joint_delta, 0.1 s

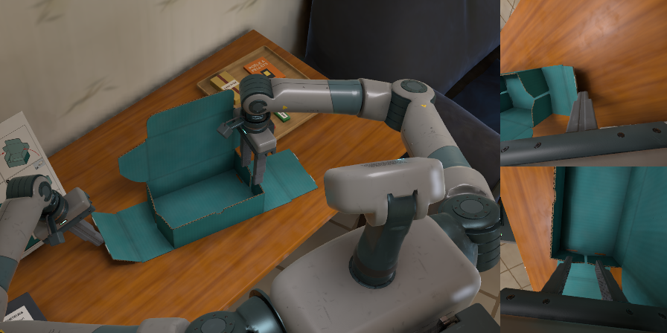R joints 72 30 -78 98 -105 96 -22, 606 -130 85, 0 -1 -100, 100 -3 0, 52. L joints 63 53 -72 92 95 -72 33, 613 272 53, -1 -43 -90, 1 90 -43, 0. Torso joints 699. Base. Camera -324 468 1420, 54 -34 -77, -49 -87 5

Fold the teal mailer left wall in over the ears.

R488502495504488486505501 L470495514481571552448500 T498 B500500500
